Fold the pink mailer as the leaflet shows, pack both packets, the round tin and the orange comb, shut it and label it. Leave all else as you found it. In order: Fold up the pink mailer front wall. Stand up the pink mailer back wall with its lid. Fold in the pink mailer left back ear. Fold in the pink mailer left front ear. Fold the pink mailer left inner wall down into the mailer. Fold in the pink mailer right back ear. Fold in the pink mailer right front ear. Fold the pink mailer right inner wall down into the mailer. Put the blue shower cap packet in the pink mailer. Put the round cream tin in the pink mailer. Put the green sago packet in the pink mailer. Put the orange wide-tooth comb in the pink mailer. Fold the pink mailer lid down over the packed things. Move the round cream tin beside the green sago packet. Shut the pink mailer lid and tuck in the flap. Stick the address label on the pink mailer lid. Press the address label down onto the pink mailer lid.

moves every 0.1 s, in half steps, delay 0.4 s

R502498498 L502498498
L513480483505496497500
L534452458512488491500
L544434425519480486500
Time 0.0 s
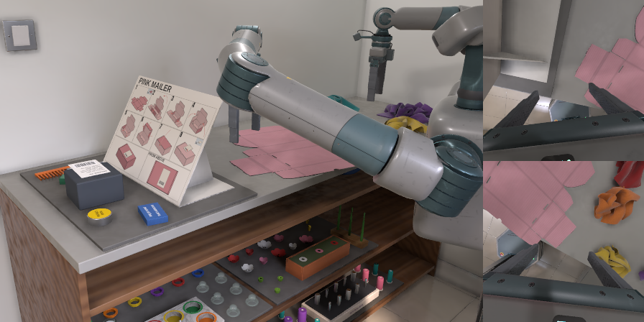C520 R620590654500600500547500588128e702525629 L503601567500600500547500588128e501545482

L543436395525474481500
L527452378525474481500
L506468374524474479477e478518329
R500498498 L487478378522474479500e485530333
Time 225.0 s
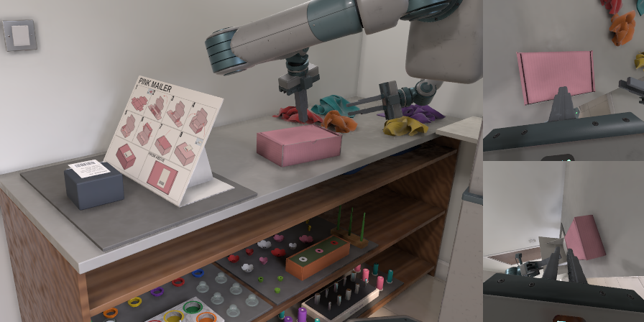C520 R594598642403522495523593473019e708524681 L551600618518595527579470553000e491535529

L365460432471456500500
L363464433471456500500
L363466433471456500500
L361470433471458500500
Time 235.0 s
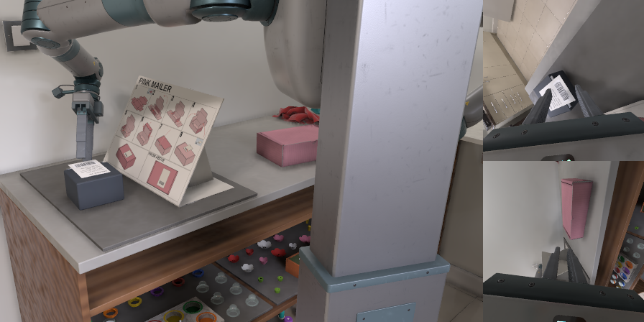C520 R581598574419522553502593464019e696523538 L393615548505583444493556583060e395519509

L502498498500500500460
L500500492500500500472
L500500492500500500500
L502506491
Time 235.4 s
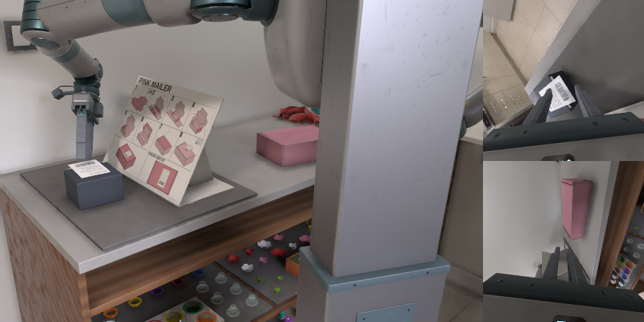C520 R581598574419522553502593464019e696523538 L393615547505583444493556583043e395519509

L502506491
L504488489
L507462484
L510440481
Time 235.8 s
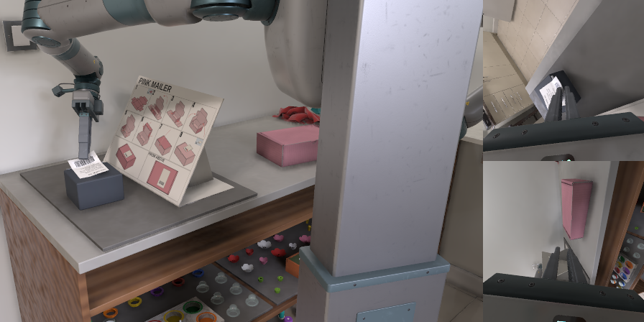C520 R581598574419522554502593465019e696523538 L393613548504583444492556582008e395519510

L513428483
L513418483
L512418481
L511440483
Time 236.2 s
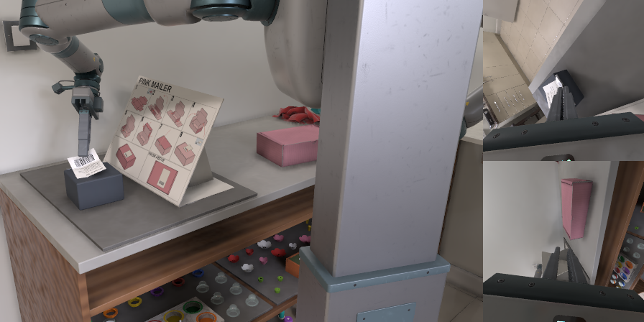C520 R581598574418522553502593464019e696523539 L393609546504582442492558581001e394518509

L508466488
hold
hold
hold
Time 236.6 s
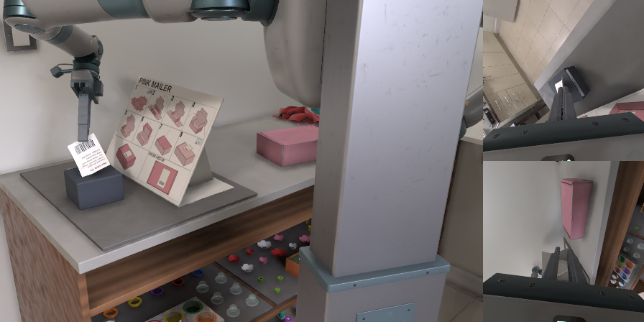C520 R581597574419522553502593465019e696523538 L395597544504583445493556583000e390511502

hold
L513460505506514501500
L527420511513528501500
L543390522517540503500e491440488
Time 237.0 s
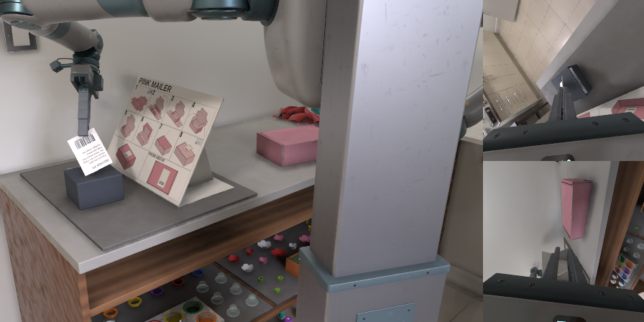C520 R581597574419522554502593464019e696523538 L395595543505583445492556583000e389509500

L554384525519546502500e497440495
L564388532517548503500e504432511
L571394534516548501500e510426520
L577398537516548501500e516418529
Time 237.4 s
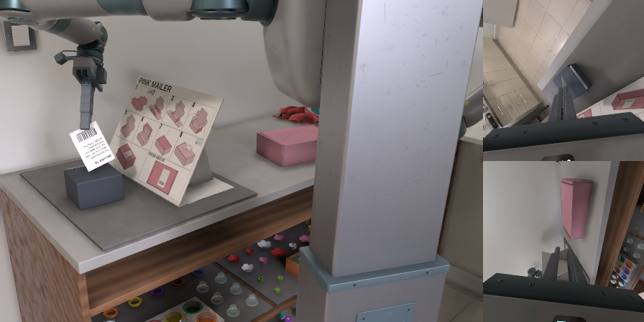C520 R580597574419522553502593464019e696523538 L398588544500585448500552585000e388507499

L582402538515548501500e521416532
L586404539515548501500e527424541
L589410543515548501500e531422542
L593414544515548501500e538420547
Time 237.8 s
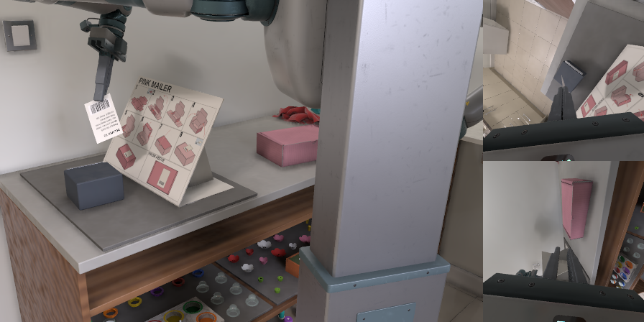C520 R581598574419522553502593464019e696523538 L408571550486590459522544587000e388496499

L596418547515550501500e544424552
L601424550515550501500e546436556
L605428552513550501500e549446559
L607436553513550501500e554452562
